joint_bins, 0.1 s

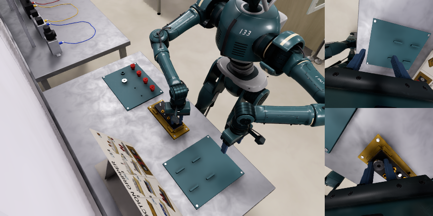R joints 79 2 -94 75 -100 83 -163, 454 58 63, -1 0 -100, 84 -55 0, 27. L joints 107 72 -110 115 -87 85 -49, 397 333 167, 0 0 -100, 100 -2 0, 69. Torso joints 452. Base. Camera 911 584 1035, -36 -51 -78, -82 58 0

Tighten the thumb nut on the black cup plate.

127 128 130 128 126 129 170 35 128 128 128 128 128 128 128 159 128 128 128 128
